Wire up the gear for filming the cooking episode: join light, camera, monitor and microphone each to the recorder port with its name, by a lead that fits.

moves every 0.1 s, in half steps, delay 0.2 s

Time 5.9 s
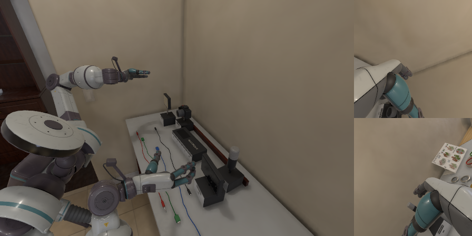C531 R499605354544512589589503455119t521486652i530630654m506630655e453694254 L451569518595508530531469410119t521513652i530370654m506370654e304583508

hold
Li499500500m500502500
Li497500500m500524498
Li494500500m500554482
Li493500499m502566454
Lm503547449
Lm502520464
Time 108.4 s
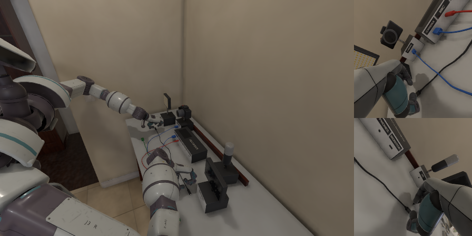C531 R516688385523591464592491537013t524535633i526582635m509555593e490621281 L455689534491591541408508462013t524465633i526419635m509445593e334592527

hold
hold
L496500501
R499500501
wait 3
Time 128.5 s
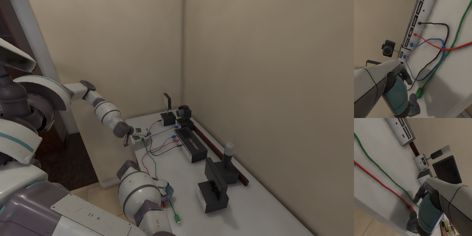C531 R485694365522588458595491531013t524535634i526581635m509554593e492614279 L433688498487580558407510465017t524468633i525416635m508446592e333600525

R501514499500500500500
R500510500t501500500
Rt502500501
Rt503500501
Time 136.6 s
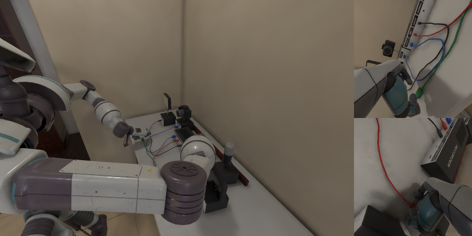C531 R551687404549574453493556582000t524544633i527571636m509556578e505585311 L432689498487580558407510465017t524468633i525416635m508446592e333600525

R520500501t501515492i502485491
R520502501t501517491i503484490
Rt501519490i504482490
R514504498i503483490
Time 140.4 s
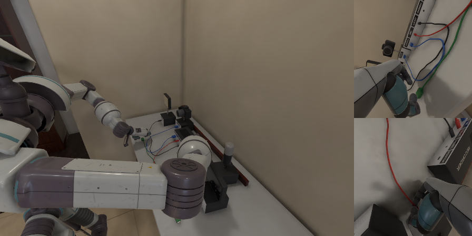C531 R548689403554567449494563577000t525546631i528567634m509554588e505585314 L432689498487580558407510465017t524468633i525416635m508446592e333600525

R521500502t499504499m500500496
R518502502m500500496
R514502501t499503499i500497499m500500496e500494506
R510500499t499503500m500500497
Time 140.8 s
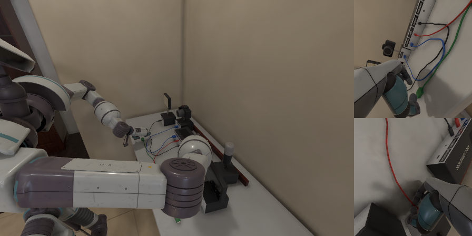C531 R550689403554567449493563577000t526546632i528567634m509554583e504585314 L432688498487580558407510465017t524468633i525416635m508446592e333600525

Rt499502500i500499500m500501498
Ri500499500m500501500
Rt499501500m500501502
R511500500i500499500m500500503
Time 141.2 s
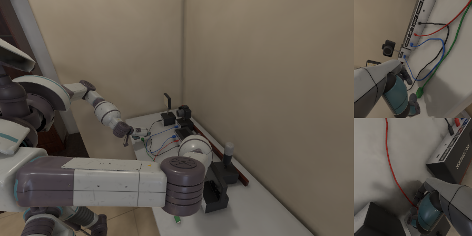C531 R551689403554567450493563577000t526545632i528567635m509555580e505585314 L432689498487580558407510465017t524468633i525416635m508446592e333600525

R514502501m500499504
R513502499i499500500m500499504
Rm500500504
Rm500500503
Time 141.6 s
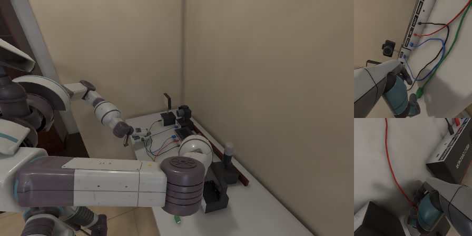C531 R551689403554567450493563577000t526545632i528567635m509554584e504585315 L432688498487580558407510465017t524468633i525416635m508446592e333600525

Ri500499500
Rt498502500m500500499
R507500499t498499500i500502500m500500501
R501500499500500500500t498493502i499509501m500500503
R500502500t498489502i498515501m500500506
Rt499489502i498514500
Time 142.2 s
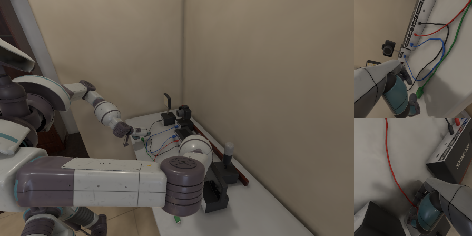C531 R551689403554567450493563577000t526544632i528569634m509554587e505585314 L432689498487580558407510465017t524468633i525416635m508446592e333600525

R494496503i499508500
R488488508t500498499
R473478514501502499500
R455470519500506497500
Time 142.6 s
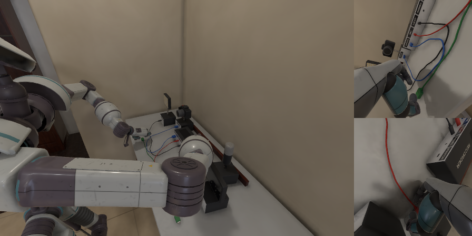C531 R551689404554567450493563577016t524533634i526584635m509554592e505584315 L433689498486580558407509465017t524468633i525416635m508446592e333600525

R439466510502518493500
R424470494503530489500e503480503
R416480465506540483500
R420488440511546479500
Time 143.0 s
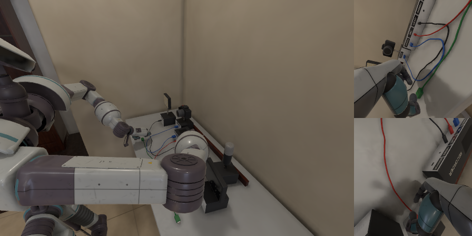C531 R540683406552566446502562578016t524533633i526584635m509554592e505581315 L433689498486580558407510465017t524468633i525416635m508446592e333600525

R427500418515548478500
R434506405518548475500e496520436
R442510399521546473500e493524430
R447512399524546473500e489530423
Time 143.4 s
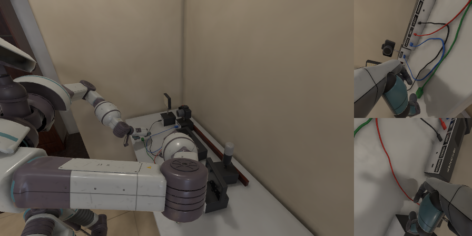C531 R523681393542564436536552577016t524533633i526584635m509554592e505583304 L432689498487581558407510465017t524468633i525416635m508446592e333600525

R449518400525544474500e486538420
R454514403528542474500e481540420
R456514408529540476500e476542421
R460514412529540476500e473544427
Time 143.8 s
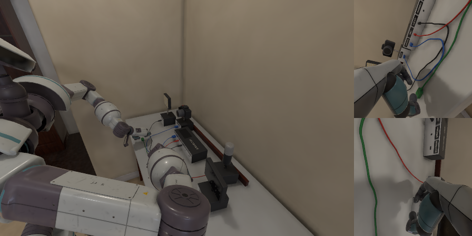C531 R511684372534569437568528568016t524533633i526584635m509554592e501590287 L432689498487581558407510465017t524468633i525416635m508446592e333600525

R461514422529538476500e472544434
R465512432529536479500e471542442
R472508449525528483500e476532457
R480508467516520488500
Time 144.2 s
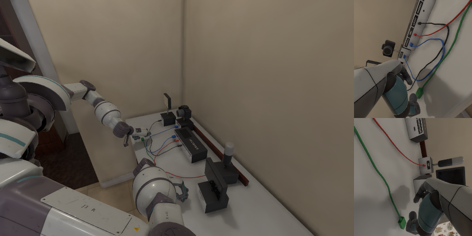C531 R502686356530577444587501549016t524533633i526584635m509554592e495599271 L433689498487581558407510465017t524468633i525416635m508446592e333600525

R491504484507510493500
R497504494
hold
hold
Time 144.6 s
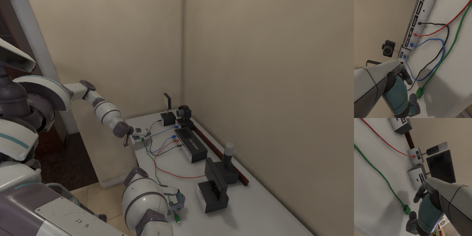C531 R499687350530581450592489537016t524533633i526584635m509554592e493602267 L432689498487580558407510465017t524468633i525416635m508446592e333600525

hold
R504506496 L500506506500498500500
R510514491 L500516511500496500500
R516526485497496500500 L498526515500494500500
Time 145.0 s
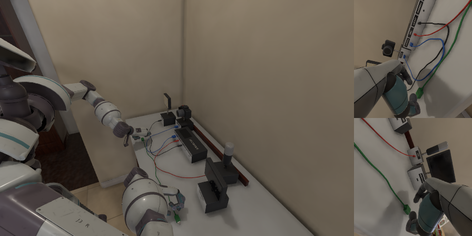C531 R499688350530581449592489537016t524533633i526584635m509554592e493602267 L432689498486580558407510464017t524468633i525416635m508446592e333600525

R520532484 L498532518500492500500e510508499
R516532488500496500500 L498532515
R510528493 L500526508
R503522497 L499520501500498500500
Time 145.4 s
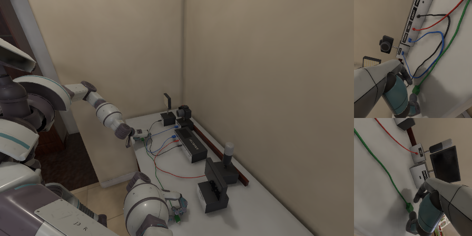C531 R503694347531580449591490539016t524533633i526584635m509554592e491603265 L432695502484580557409510460017t524468633i525416635m508446592e335602525

R500512500 L500512500
R500510500t501499501 Lt501500501
L500508503
Rt503498502 Lt503501502
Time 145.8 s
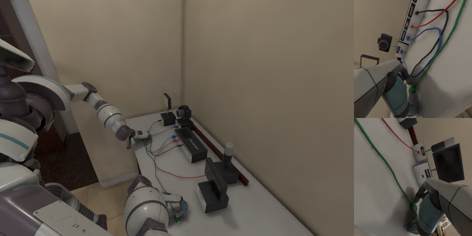C531 R503696346531580449591490540015t522534632i526584635m509554592e491604265 L432697501483581557409509459015t522466632i525416635m508446592e336603524

Rt504497502 Lt504501503
Rt503499502i500498500 Lt503500502i500502500
R504508499t502503502i500495500 Lt503497501i501505500
R509506498 Lt502496501
Ri501495500 Li500505500
Rt503502501i501495500 Li500505500
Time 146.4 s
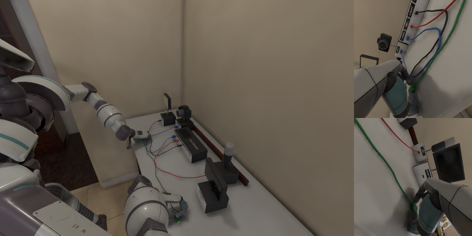C531 R503696346531581449591490540012t522536632i526581635m509554592e491604265 L432697501483581556409509459012t522465632i526419635m508446592e336603525

hold
Rt502502500i500495500 Lt502498501i500505500
Rt502502501 Lt502498501i501505500
Rt502498500i500500501 Lt502502501i500502500
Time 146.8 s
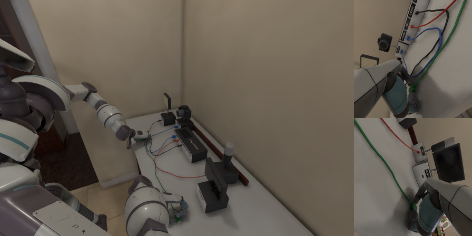C531 R504696346531581450591490540008t522538632i526577635m509554592e491604264 L432697502483581557409510459008t522462633i526423635m508446592e336603525

Rt503504498i501494497m500500499 Lt502496498i501506497m501500499
Rt503511495i502488494m500499496 Lt503489495i502512494m501500496
Rt503517494i503484492 Lt504483493i503517491
Rm500500496 Lm500500496
Rt503516494i503484493m500500496 Lt503483493i503517492m500500496
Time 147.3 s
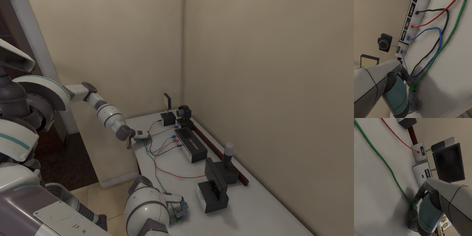C531 R504696346531581450591489540006t523539631i527575634m509554589e491604264 L432697502483581557409510459006t522461632i527425634m509446589e336603525

R501502499i503483492m500500496e504494504 L499500501m500500496
R501494499m500500496 L499492501m500500496
R501480499 L500476500501502501500
R503466500497498500500i503485492m500500496 L506462495501504501500t503485494i503515492m500500496
